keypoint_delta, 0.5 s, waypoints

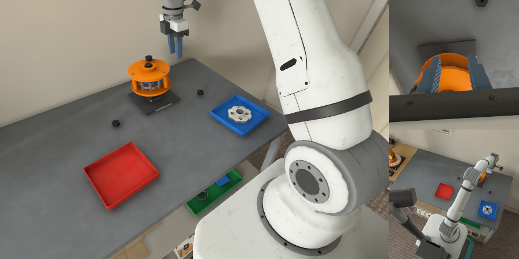R -68 364 750, 0 100 0, 59 0 -81, 36. Base. Camera 541, 0 72 70, 100 0 0

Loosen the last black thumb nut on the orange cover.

R407498516550499509449500493 B500500500
